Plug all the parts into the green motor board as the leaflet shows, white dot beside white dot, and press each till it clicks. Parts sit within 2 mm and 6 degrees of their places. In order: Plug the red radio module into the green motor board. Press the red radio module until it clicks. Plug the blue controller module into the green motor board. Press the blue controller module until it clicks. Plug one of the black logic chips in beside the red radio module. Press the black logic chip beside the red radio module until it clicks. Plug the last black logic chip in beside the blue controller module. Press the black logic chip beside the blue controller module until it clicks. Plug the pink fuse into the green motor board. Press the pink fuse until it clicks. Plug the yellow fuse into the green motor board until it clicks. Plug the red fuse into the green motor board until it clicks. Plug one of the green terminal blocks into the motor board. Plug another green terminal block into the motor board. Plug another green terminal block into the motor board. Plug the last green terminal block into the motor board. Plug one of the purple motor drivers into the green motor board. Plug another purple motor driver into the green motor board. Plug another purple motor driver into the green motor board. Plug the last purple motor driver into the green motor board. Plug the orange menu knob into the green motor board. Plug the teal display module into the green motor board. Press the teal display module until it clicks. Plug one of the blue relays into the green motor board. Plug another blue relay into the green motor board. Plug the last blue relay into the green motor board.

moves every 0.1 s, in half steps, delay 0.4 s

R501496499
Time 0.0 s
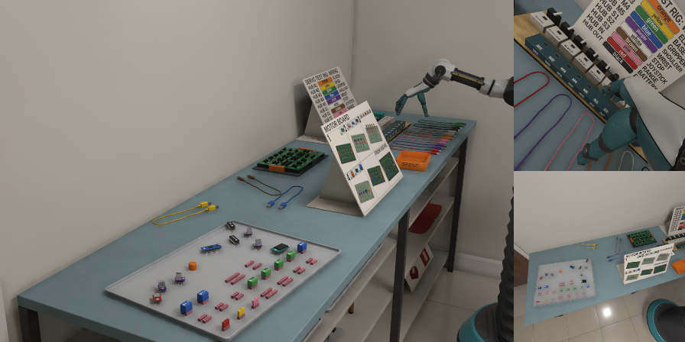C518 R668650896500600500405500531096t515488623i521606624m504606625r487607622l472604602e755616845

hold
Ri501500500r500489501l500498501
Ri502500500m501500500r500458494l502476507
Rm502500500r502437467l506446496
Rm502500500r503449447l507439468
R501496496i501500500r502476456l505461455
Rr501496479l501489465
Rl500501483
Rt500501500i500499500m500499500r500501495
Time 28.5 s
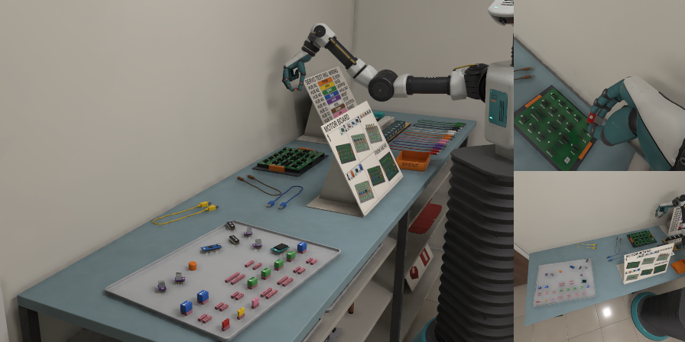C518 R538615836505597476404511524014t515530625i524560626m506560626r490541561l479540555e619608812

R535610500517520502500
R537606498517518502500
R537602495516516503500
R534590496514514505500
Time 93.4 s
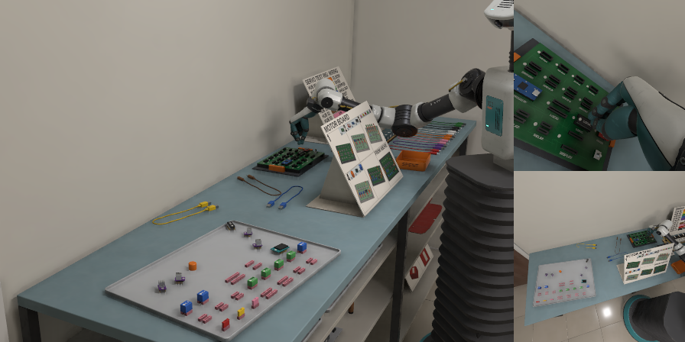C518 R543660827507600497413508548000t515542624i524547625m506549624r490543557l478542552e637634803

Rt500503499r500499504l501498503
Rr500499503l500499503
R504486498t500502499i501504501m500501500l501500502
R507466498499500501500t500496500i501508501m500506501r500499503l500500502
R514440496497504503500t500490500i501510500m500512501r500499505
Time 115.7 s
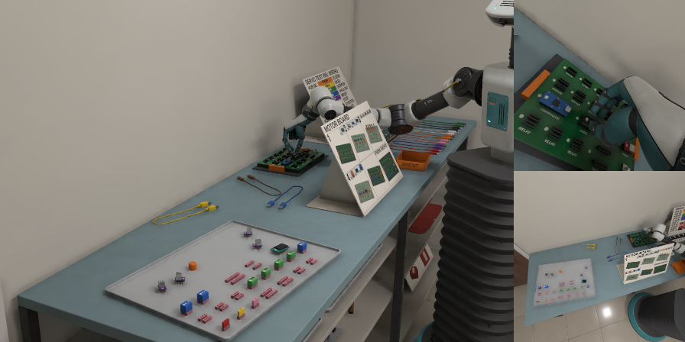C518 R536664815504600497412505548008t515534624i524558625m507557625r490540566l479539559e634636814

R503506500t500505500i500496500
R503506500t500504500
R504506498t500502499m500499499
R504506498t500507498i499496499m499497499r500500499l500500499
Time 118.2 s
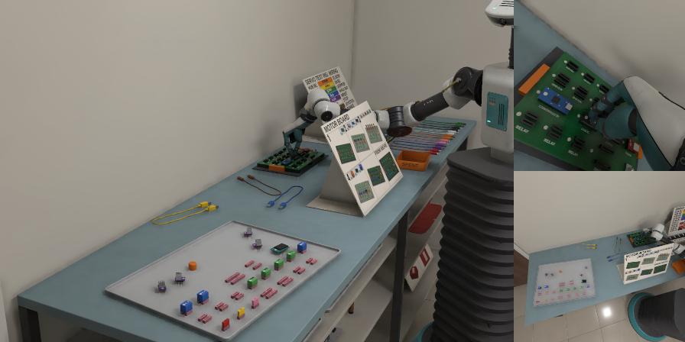C518 R536666815507600496413508549000t516542624i523550625m507548625r490543556l478542551e633637813

Ri498493497m499495497r500501500
hold
Rt500506498i499497499m500499499r500501498l500501498
Rt500502499i499498499m501500500r500500499l501500500
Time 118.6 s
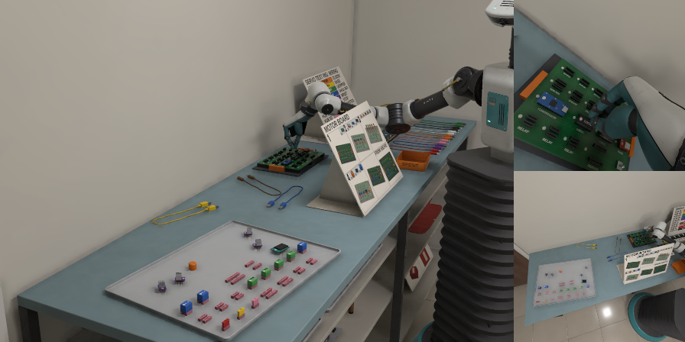C518 R536660815507600496413507549000t516543624i524550625m506548625r490542557l478542551e632634814

R501486499i500499499m500501500r500499502l501499502
R501466501500498500500i500498499r500499504l501498503
R502442507499494499500r500499503l500499503
R501418517500490497500m500499500r500499502l500499502
R501402525500484494500
R499392534498480496500
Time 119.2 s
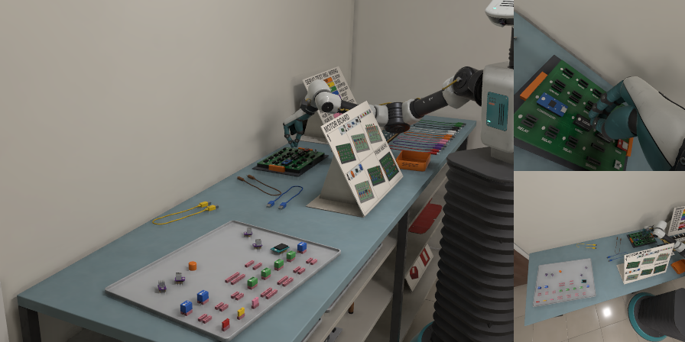C518 R536656815507600496413508548000t515542624i524551625m506550625r490542558l479541553e631634814

R500388538496476496500r500500501l501500501
R501386544490474499500
R502388542487472502500
R502390542483470506500
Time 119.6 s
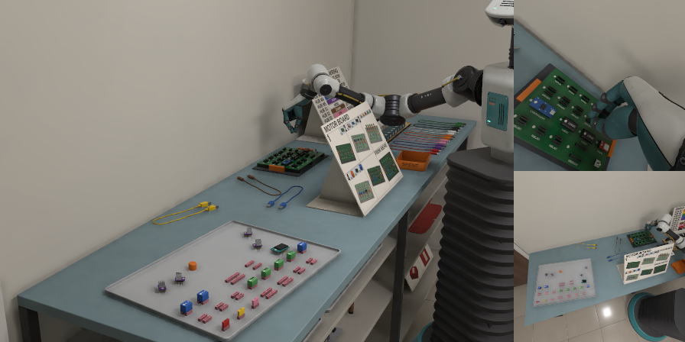C518 R536641819510599496409510540000t515542624i524551625m506550625r490541560l478540554e627625815

R503396532481468509500
R503406524478468512500
R502416510478470512500
R500424497479472514500
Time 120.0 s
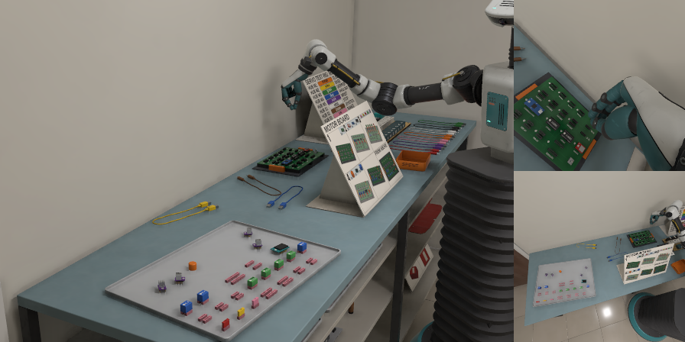C518 R535621828510599491403512522000t515542624i524551625m506550625r490541561l479540555e620614814

R498432485479474514500
R498442482484478512500
R499456483488482511500
R502474489
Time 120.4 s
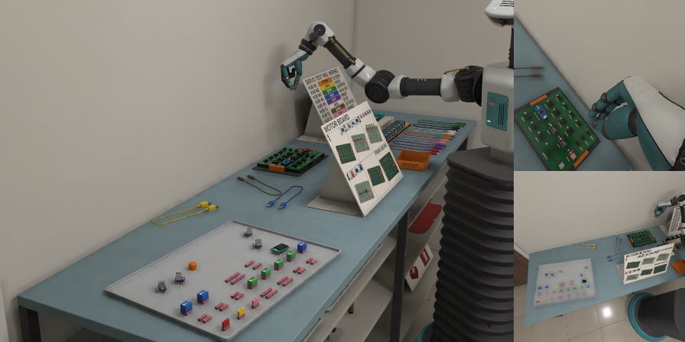C518 R535603830505597476400505498000t515542624i524551625m506550625r490541561l479540555e613601809

hold
hold
hold
hold
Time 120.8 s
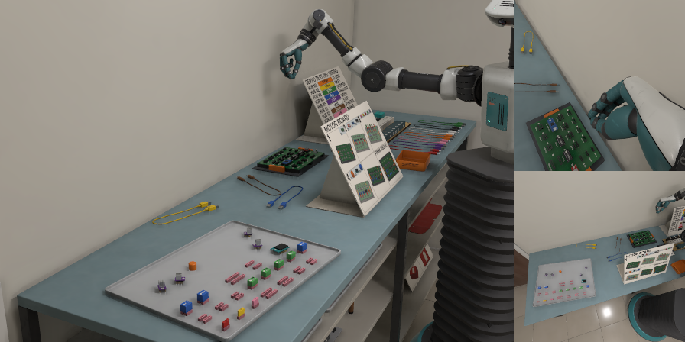C518 R534596827502595470401499488000t515542624i524551625m506550625r490541561l479540555e610593806

hold
R508498497
hold
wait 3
Rt500498501i500504502m500497497
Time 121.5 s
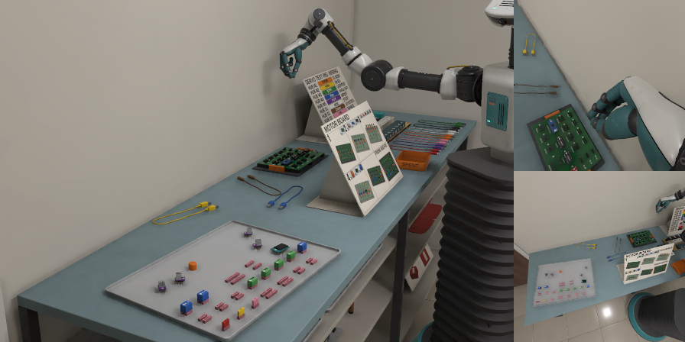C518 R534596827503595470401499488000t515542624i524551625m506550625r490541561l479540555e610594807

Rt499482503i500522504m499490486r500500501
Rt499471504i496540502m499488468r500500502l500500501
Rt498456500i493545497m500495458l500499502
Rt501466498i494532497m501504465r500500502l500498503
Rt501474495i495519495r500500502
Ri496511497m501503494r500500502l500500502
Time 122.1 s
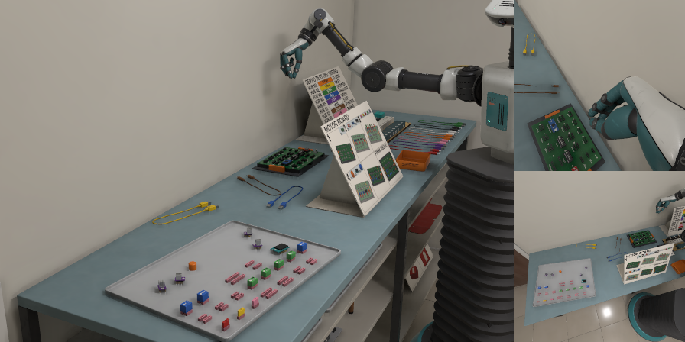C518 R534596827502595470401499488005t515533626i525562629m505543616r490541561l479540555e610594807

Rr500500502
hold
Rr500499501l501500501
hold
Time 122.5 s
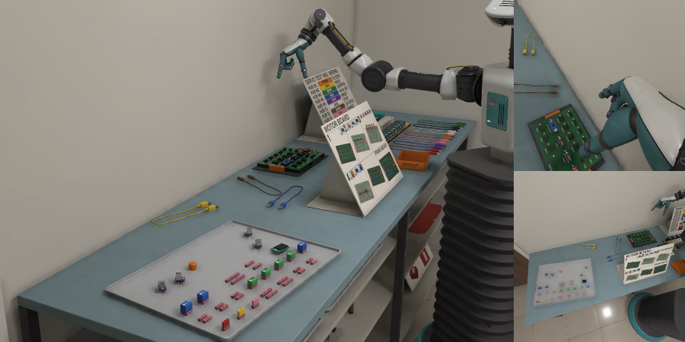C518 R534596827502595470401499488065t516492624i517601625m506543575r490541564l478538558e610594807

Rr500499501
B501501501
B506504506
B513508513
B520513519
R497500489 B526517525
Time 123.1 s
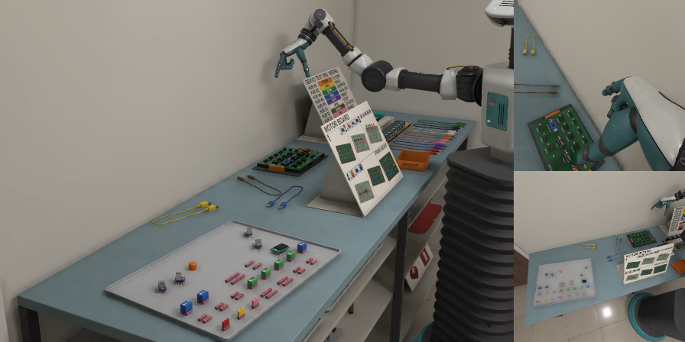C518 R534596827502595470401499488071t515488623i515606623m506543574r490540566l479539560e610594806

B533522532
B537525537
B541529541
B545532544
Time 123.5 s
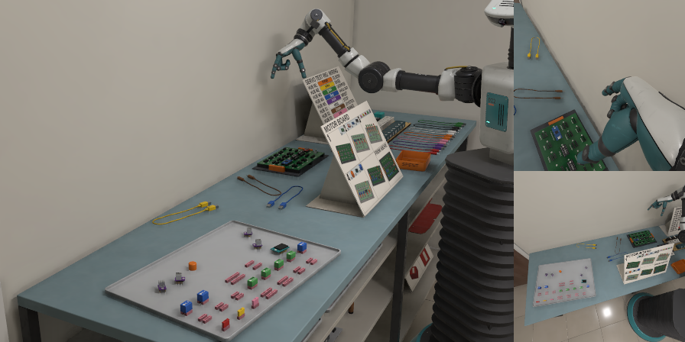C518 R526596815503595470401499484071t515488623i515606623m506543574r490540566l479539560e601594794

B548534547
B549534549
B550535550
B550536550
